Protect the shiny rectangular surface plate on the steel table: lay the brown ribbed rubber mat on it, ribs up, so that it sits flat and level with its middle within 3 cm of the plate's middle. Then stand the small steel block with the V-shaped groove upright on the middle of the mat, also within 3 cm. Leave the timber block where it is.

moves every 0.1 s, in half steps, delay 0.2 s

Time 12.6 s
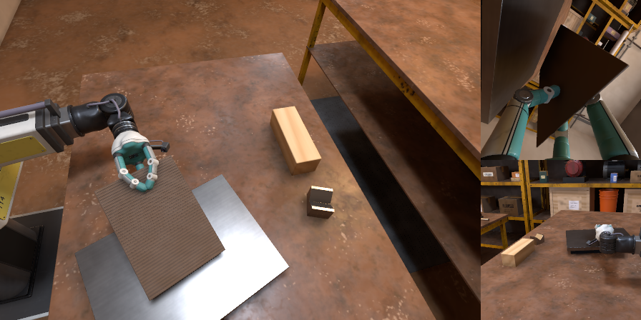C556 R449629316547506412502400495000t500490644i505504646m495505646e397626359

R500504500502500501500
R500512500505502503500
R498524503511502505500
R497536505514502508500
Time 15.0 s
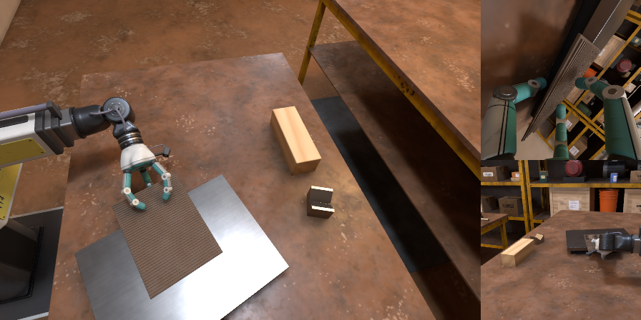C556 R447655320541547422522412458053t500465647i530517647m470517647e399626358

R475500531
R464500543
R459500552500502500500
R459498554497504500500
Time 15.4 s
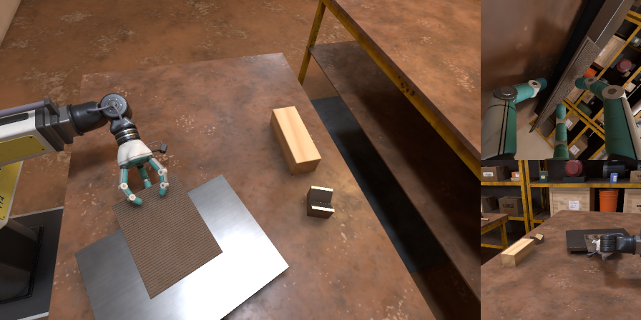C556 R442655325541547422522412458052t500466646i529517647m470517647e395626362

R468482546491504496500
R476466534483502493500
R486464520481500492500
R494472508486500492500
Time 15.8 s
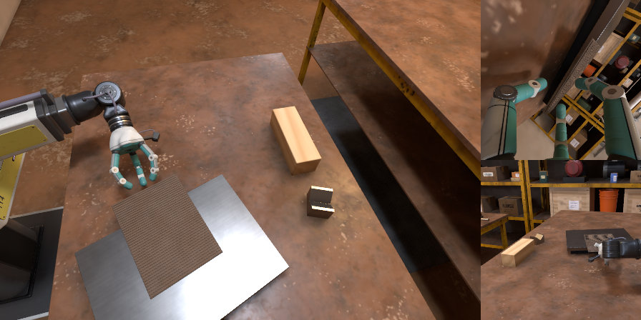C556 R435651334540541418518409463052t500466646i529517647m470517647e390626370

R499484502
R500494500
hold
hold
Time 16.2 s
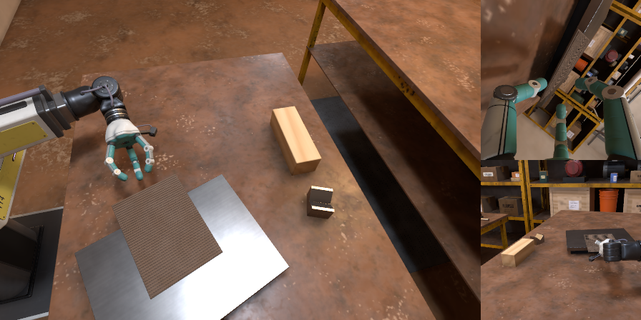C556 R435647335542535416515406469052t500466646i529517647m470517647e389626373

hold
R502500494
R505500486
R509500477500502500500
R512500472500504500500
R514500473
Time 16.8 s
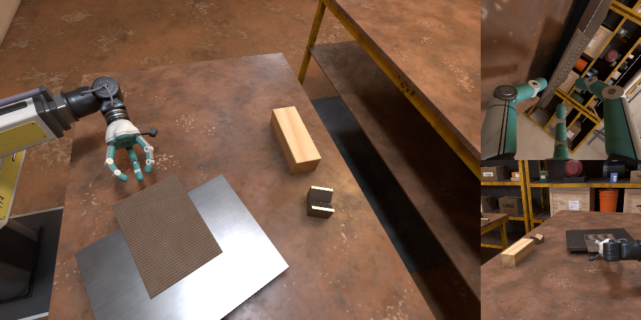C556 R435647334542535416515406469052t500466646i529517647m470517647e390626371

R515500476
R515500476
R518498474498498499500
R522498469498496499500
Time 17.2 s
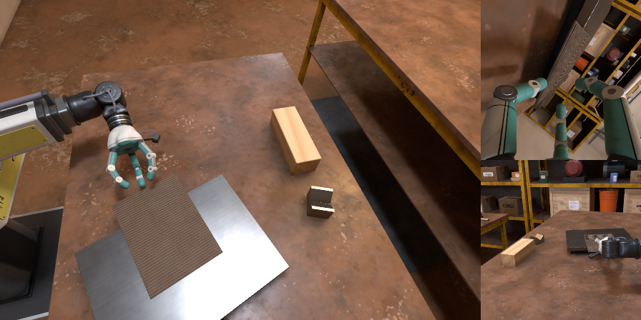C556 R438647328540535415515406468052t500466646i529517647m470517647e392626367

R524498463
R522496462498498499500
R522494462497498498500
R523494465
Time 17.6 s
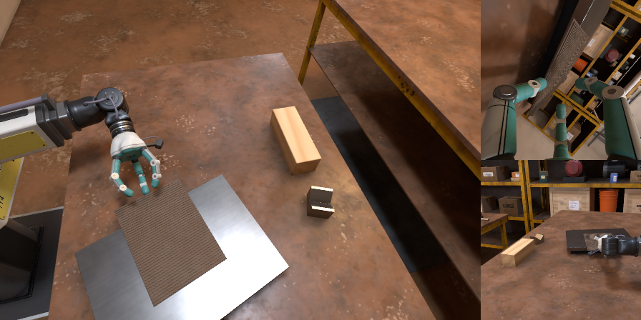C556 R442647322542535416515406469052t500466646i529517647m470517647e395626361

R523494467
R520496472497500500500
R516498474
R515498476
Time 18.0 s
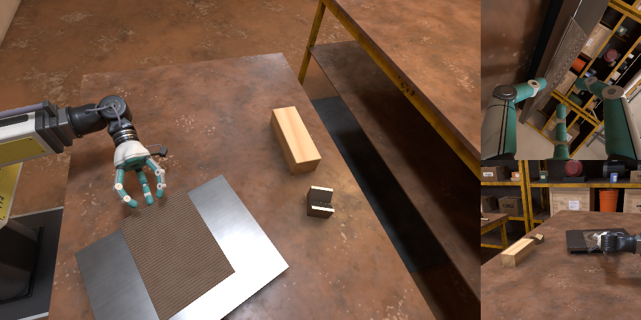C556 R447646315543533416514406470053t500465647i529517647m470517647e398626357

R515500479t500502500
R512500484
R506500492
R499500502
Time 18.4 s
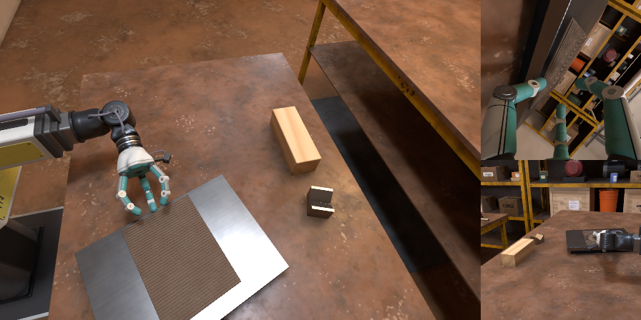C556 R450646310542533415515405471052t500466647i529517647m470517647e401626353

R494500508
R491500513
R490500515
Rt500499500
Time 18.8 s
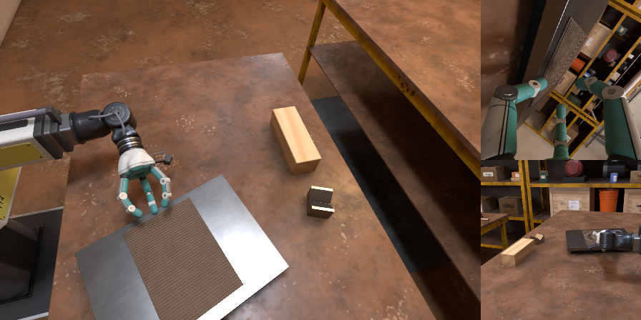C556 R450646311542533415515405471052t500467647i529517647m470517647e400626354

R498500503
hold
hold
R500496500
R500488500e500490500
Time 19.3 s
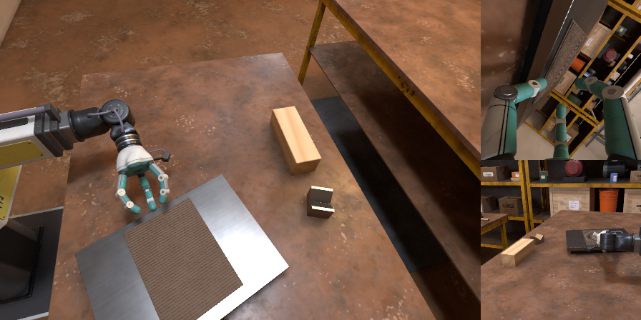C556 R448646313542533415515405471052t500466647i529517647m470517647e399626355

R500474500e500476500
R500460500e500462500
R500448500e500454500
R500438500e499452502
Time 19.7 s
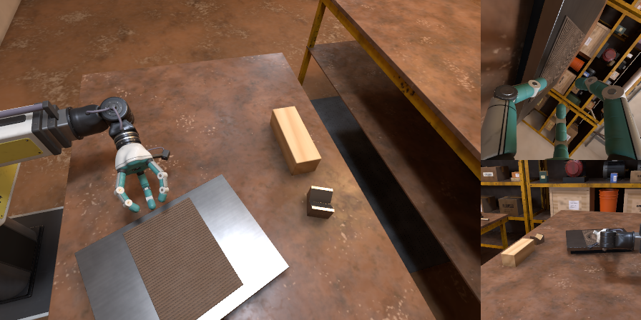C556 R448641313542532415515405471052t500466647i529517647m470517647e399621355

R500436500e499452502
R500442500e500452500
R500446500504500501500e500452500
R500448500e500452500
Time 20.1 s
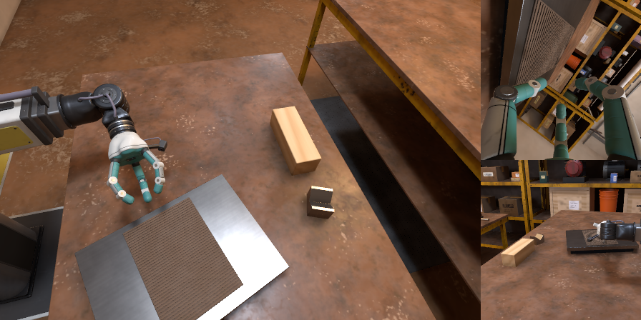C556 R448630313543530415514405473052t500466647i529517647m470517647e399611355

R500446500e500452500
R500446500e500452500
R500446500e500452500
R500446500e500452500
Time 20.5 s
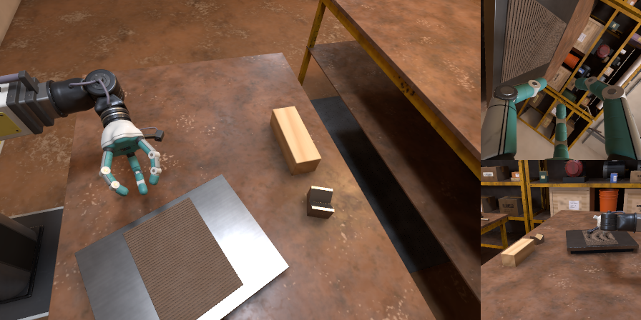C556 R448620313543531415513405473052t500466647i529517647m470517647e399601355

R500446500e500452500
R500452500e501452498
R500462500e501454498
R501476498e501472498
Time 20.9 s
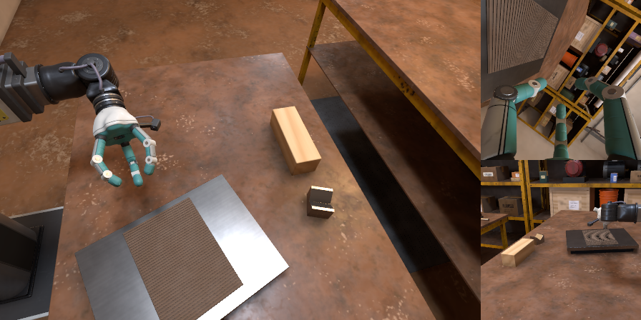C556 R448610313543531415514405472052t500466647i529517647m470517647e399591355

hold
hold
hold
hold
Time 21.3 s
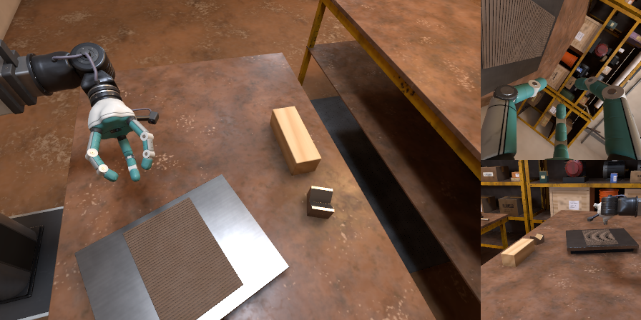C556 R449607313543532415514405471052t500466647i529517647m470517647e399587355

R512506504503500500500t500499500i501500500m499500500
R528514505507502500500t500495500i504502500m496502500
R555528509516504502500t500492500i507504500m493504500
R577538513522504501500t500490500i509505500m491505500
R593546517527504500500t500489500i510506500m490506500
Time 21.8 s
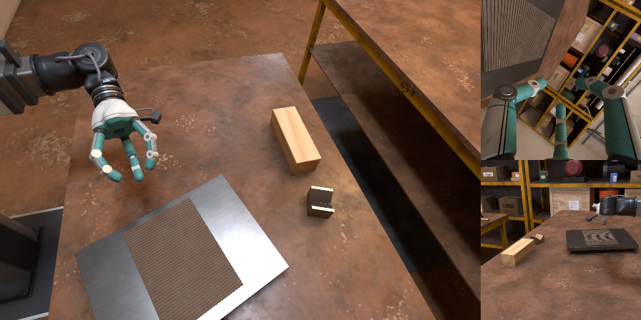C556 R452609313542535416514406468057t500463647i531518647m468518647e405588356

R599548516530506499500t500489500i511506500m490506500
R602548516530508499500t500489500i511506500m490506500
R603546514530508499500t500489500i511506500m490506500
R601544513531506498500t500489500i510506500m490506500
